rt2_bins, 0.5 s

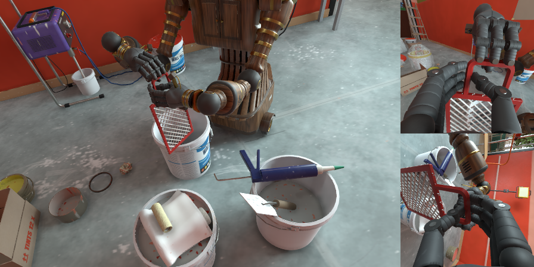R 558 -62 721, 13 92 -38, 3 38 92, 7, tips 0 -13 144, 23 12 147, 0 12 146, -23 11 146. L 599 -53 687, -8 -99 -8, -100 8 -1, 6, tips 0 15 144, 23 -8 146, 0 -9 146, -23 -11 146. Camera 1144 510 1204, -57 -42 -71, -48 87 -13

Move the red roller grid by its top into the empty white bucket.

0 128 128 128 128 128 128 255 128 128 128 128 128 127 128 128 128 128 128 128 128 128 128 128 128 128 232 128 152 140 128 114 133 128 112 134 128 112 134
